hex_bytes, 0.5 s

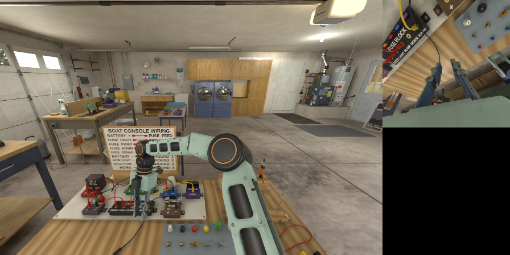R -216 539 421, -12 96 -27, 90 0 -43, 30. Base. Camera 681, 0 34 94, 100 0 0

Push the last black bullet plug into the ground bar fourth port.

7187009238E93C09BCC8C800800800
